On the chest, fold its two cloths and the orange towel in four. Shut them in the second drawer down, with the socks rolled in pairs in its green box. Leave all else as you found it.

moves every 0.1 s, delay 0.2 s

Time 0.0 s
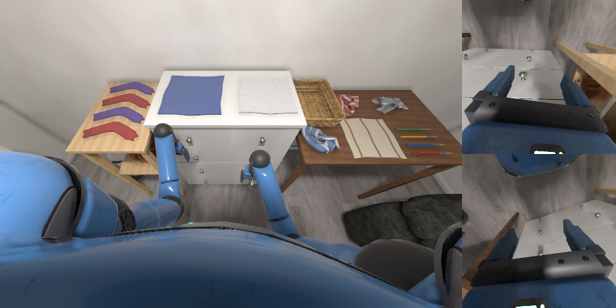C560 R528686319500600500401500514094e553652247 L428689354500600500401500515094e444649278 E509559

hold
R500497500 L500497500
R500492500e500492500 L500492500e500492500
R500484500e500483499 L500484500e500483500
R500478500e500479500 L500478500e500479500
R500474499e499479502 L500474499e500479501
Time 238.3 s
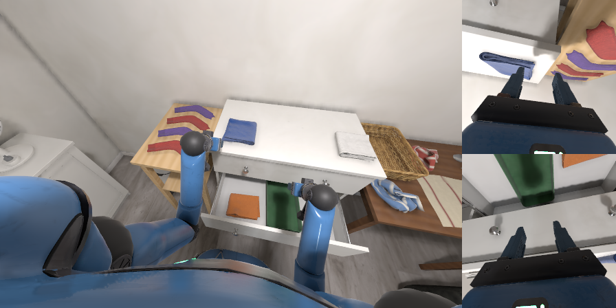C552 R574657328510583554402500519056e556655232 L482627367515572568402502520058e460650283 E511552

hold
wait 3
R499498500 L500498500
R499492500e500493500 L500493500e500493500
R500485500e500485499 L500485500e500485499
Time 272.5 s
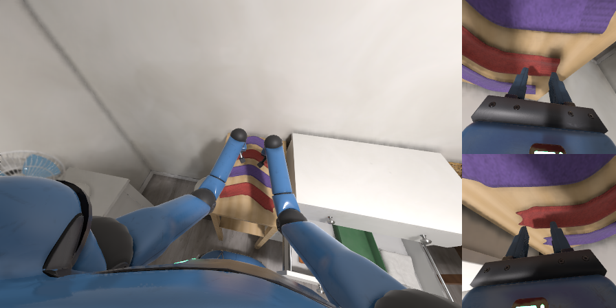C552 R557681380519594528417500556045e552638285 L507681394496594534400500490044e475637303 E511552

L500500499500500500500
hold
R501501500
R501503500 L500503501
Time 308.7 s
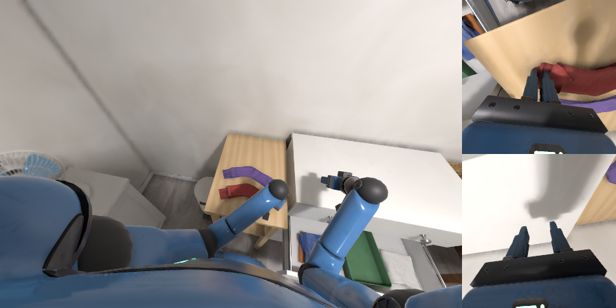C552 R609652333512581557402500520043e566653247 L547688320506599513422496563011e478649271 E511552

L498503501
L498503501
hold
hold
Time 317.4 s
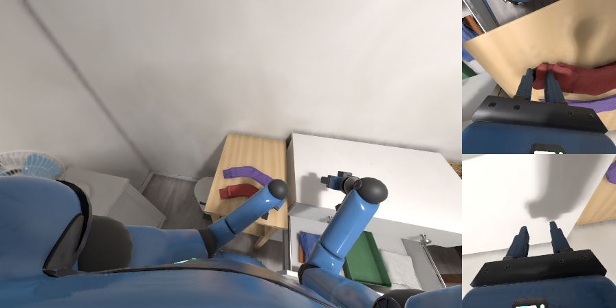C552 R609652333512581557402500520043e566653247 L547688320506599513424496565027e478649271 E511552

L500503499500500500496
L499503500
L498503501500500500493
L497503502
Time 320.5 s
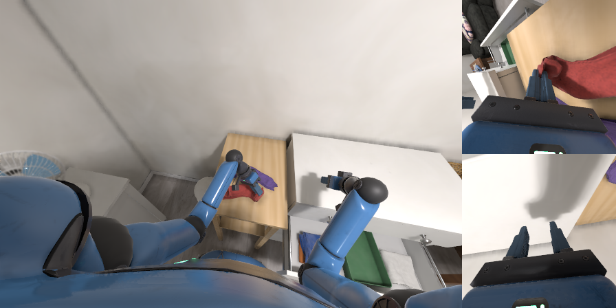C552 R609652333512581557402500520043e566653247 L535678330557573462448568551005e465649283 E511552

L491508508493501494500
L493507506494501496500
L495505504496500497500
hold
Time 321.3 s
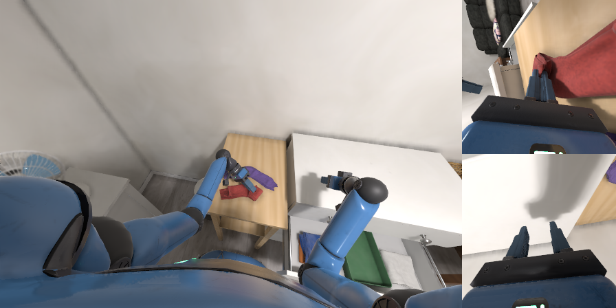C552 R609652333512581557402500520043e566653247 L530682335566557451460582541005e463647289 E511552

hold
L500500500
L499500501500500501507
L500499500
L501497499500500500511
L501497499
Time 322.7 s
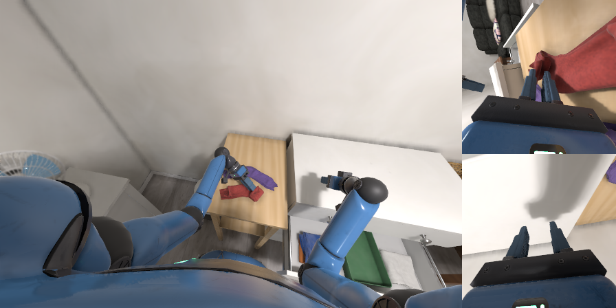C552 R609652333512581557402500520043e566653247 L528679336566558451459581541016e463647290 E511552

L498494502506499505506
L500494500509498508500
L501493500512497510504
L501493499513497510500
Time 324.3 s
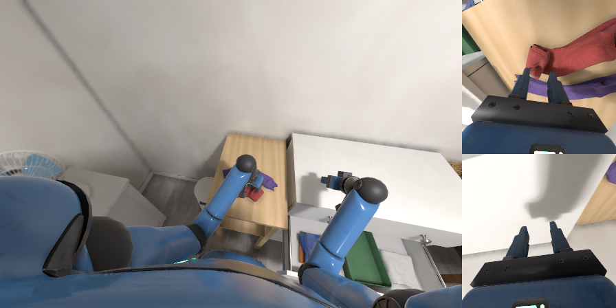C552 R609652333512581557402500520043e566653247 L531674334524597508420515558037e469651275 E511552

hold
hold
hold
L502500499501500503500
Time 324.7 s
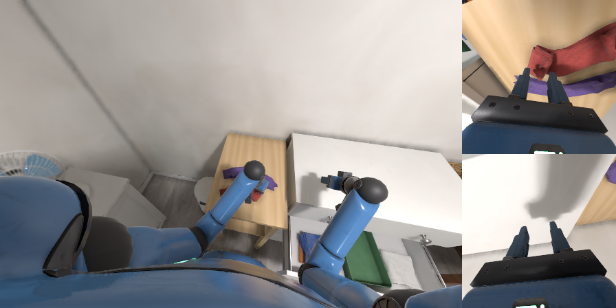C552 R609652333512581557402500520043e566653247 L532674333518597515418506557037e470651273 E511552

L504501497502501506497
L506504495503502509500
L507506495505502512500
L506507495506502512500
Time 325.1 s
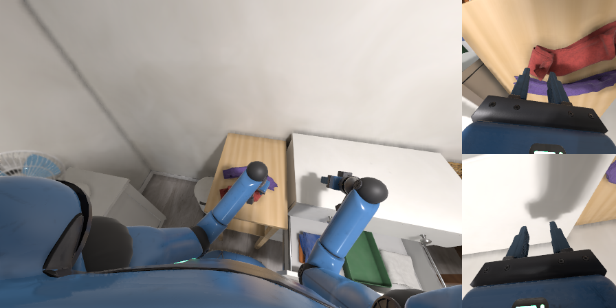C552 R609652333512581557402500520043e566653247 L533674332514598517418502557037e472650273 E511552

L505508496505502512497
L503510497505502513500
L502511497504502513500
L502510497503502510500
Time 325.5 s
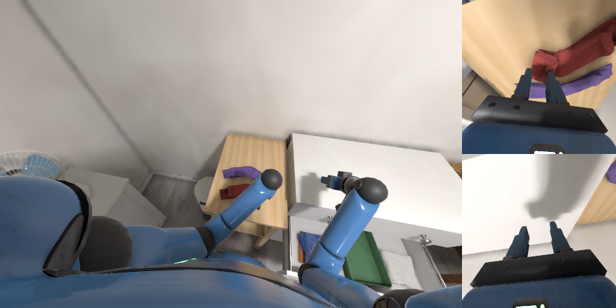C552 R609652333512581557402500520043e566653247 L536678330494597525422480559031e478648273 E511552

L501508499503502507500
L500504500
L500501499500500501500
hold
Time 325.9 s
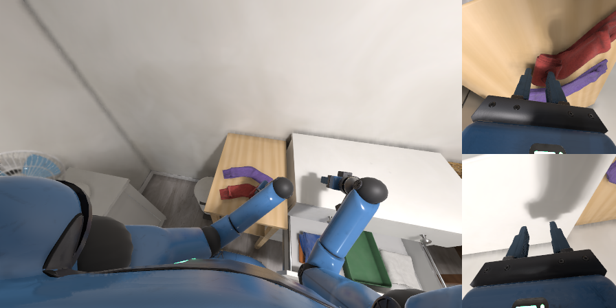C552 R609652333512581557402500520043e566653247 L536682330481594530427467560031e481648272 E511552

hold
L499503501
L499506501500500499500
L500508500
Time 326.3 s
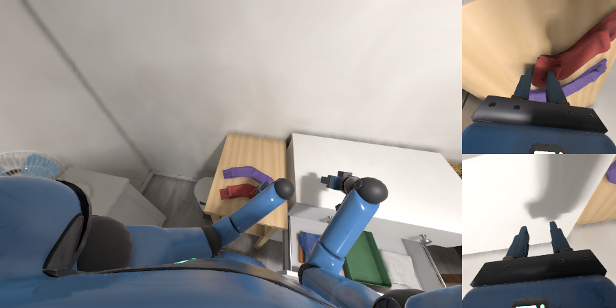C552 R609652333512581557402500520043e566653247 L537683329481593530427466560031e481648272 E511552

L500507500
L499504500
hold
L500500500
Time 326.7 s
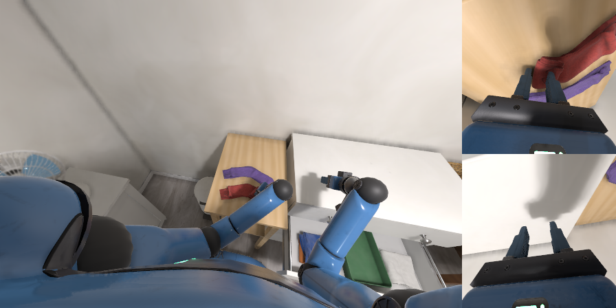C552 R609652333512581557402500520043e566653247 L536686330481594530427466560031e481648272 E511552

L500500500500500500496
hold
L500500500500500500493
hold
L499500501500500500496
L498501501
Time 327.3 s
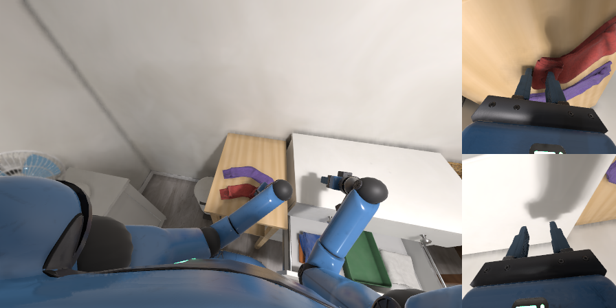C552 R609652333512581557402500520043e566653247 L536686330481594530427466560024e480648272 E511552

L498501501500500500495
L498501501
L498501502500500500497
hold
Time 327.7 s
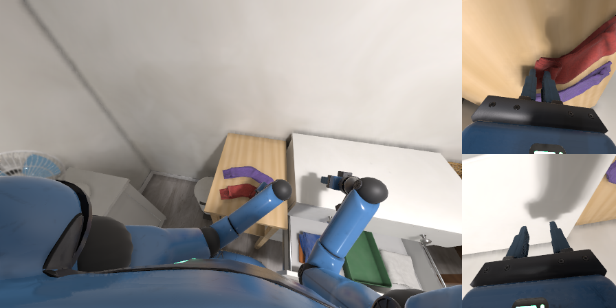C552 R609652333512581557402500520043e566653247 L536686330481594530427466560016e480648272 E511552

L499501501500500500494
L498501501500500500494
L498501501500500500495
hold
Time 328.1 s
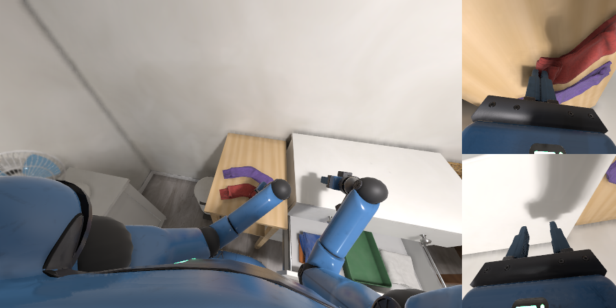C552 R609652333512581557402500520043e566653247 L535687331481594530427466560004e480648272 E511552

hold
hold
hold
hold
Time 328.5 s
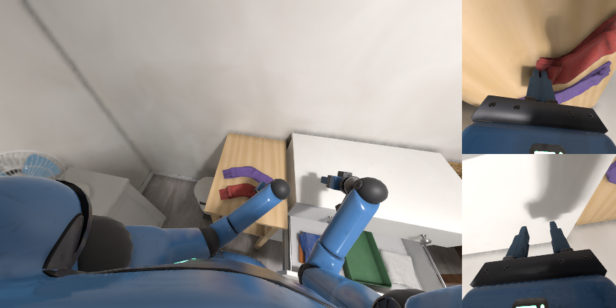C552 R609652333512581557402500520043e566653247 L535687331481594530427466560004e480648272 E511552

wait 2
L500498500500500499510
L501495499499500498500
L501493499498500498500
L501492499498500497518
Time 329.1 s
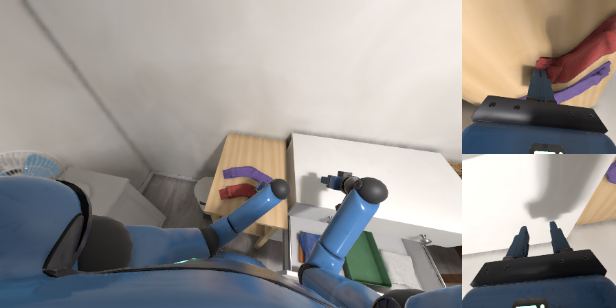C552 R609652333512581557402500520043e566653247 L535686331482594529427468560005e479648272 E511552

L501493499496500495500
L500494500494501494509
L499496501494501493500
L499499501493501492500
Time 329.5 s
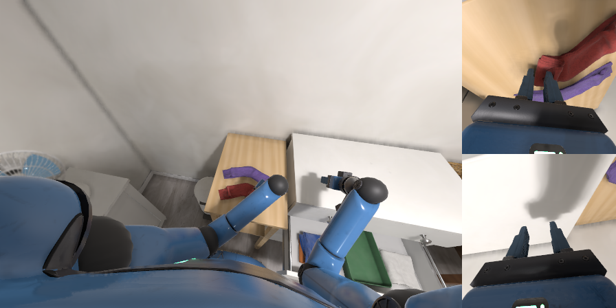C552 R609652333512581557402500520043e566653247 L535683330488596525425475562030e479648273 E511552

L499500501494501493500
L500500500496501496500
hold
L500500500500500499503
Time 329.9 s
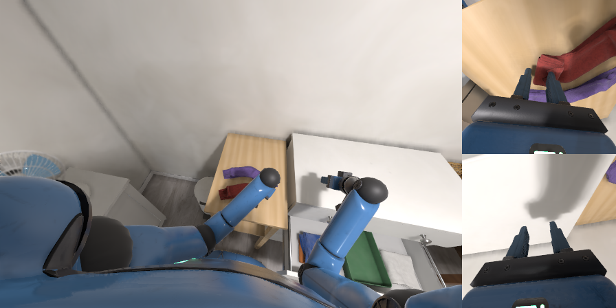C552 R609652333512581557402500520043e566653247 L535683331499599515425489565032e476649274 E511552

hold
hold
hold
hold
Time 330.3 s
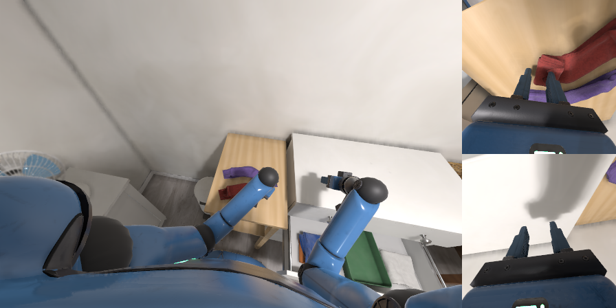C552 R609652333512581557402500520043e566653247 L535683331500599515424490565035e476649274 E511552

hold
L499502500500500501500
L498506501499500502500
L498508502499500502500
L497509503500500502500
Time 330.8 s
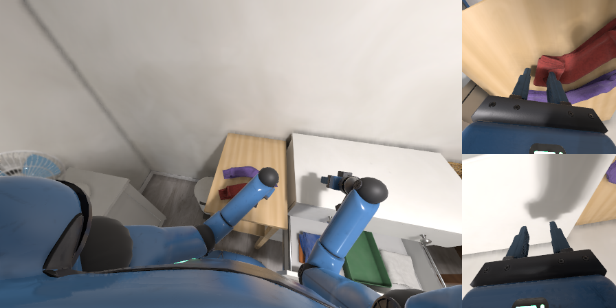C552 R609652333512581557402500520043e566653247 L535683331499599515425489565035e476649274 E511552

L498508502
L499506501
hold
hold
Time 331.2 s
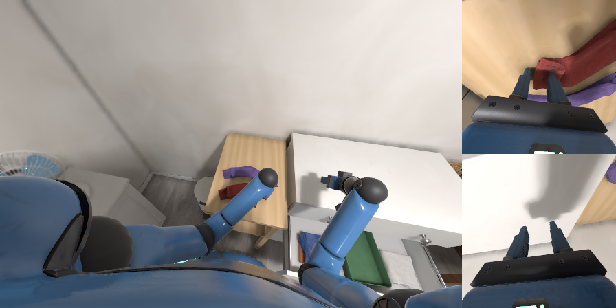C552 R609652333512581557402500520043e566653247 L534687332496599515425488565035e476649275 E511552

L499503500
L499503500499500500500
hold
hold
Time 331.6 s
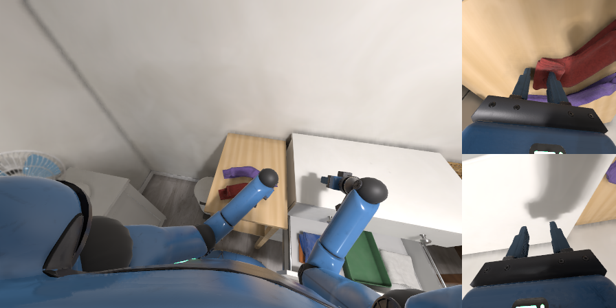C552 R609652333512581557402500520043e566653247 L534687332496599515425487565035e476649275 E511552

L499503500500500500496
hold
L499503500500500500492
L498503501500500501500
L498503501501500501496
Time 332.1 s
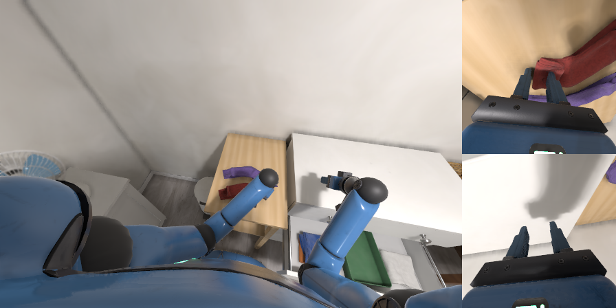C552 R609652333512581557402500520043e566653248 L534687332496599515425487565031e476649275 E511552

L499503501501500502500
L499502501501500502494
L498502501501500502500
L498503501501500501496
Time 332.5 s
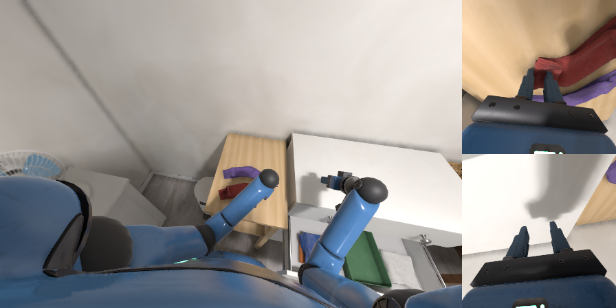C552 R609652333512581557402500520043e566653247 L533687333493598517425484564023e477649275 E511552

L498503501501499501500
L498502501502499502493
L498502501502500502493
L498503501
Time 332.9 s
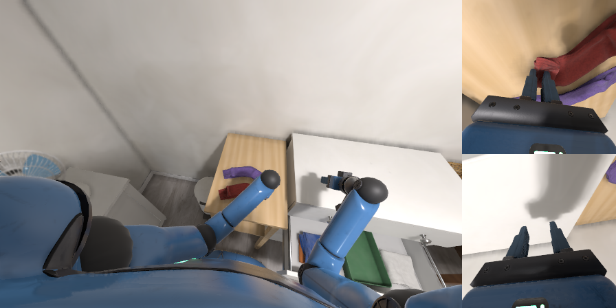C552 R609652333512581557402500520043e566653247 L533687333491598519425481564014e477649274 E511552

L499503501500500501500
hold
hold
hold
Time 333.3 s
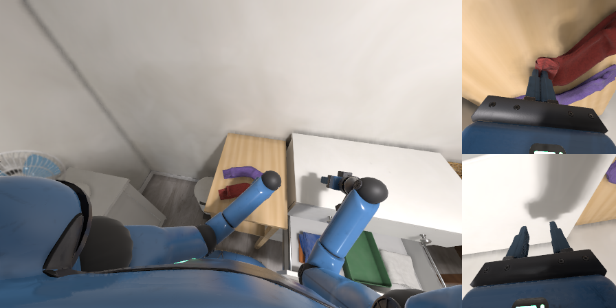C552 R609652333512581557402500520043e566653248 L532687334488597521426477563006e477649274 E511552

hold
L500500500
L499499500498500497500
L498499501496500493500
L498496501495501489500
L498492501494501487495
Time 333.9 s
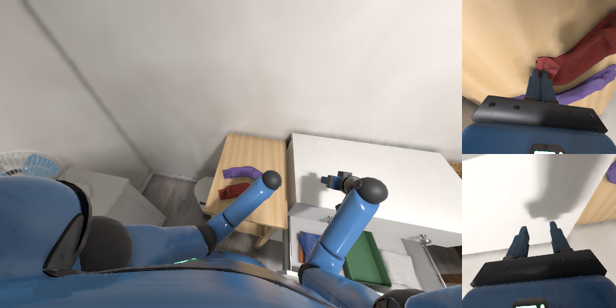C552 R609652333512581557402500520043e566653247 L532686333490597520425479563006e477649274 E511552

L497490501492499486500
L497490502491498486500
L496491503491497487500
L496492503491496488500
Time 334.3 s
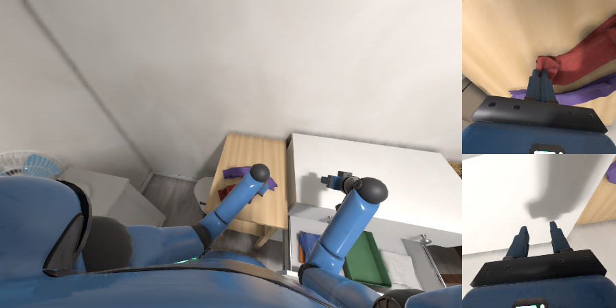C552 R609652333512581557402500520043e566653247 L531683334508599511423500564004e472650275 E511552

L495492503490496488500
L494493503490496487500
L494495503491494487500
L493496504492492488500
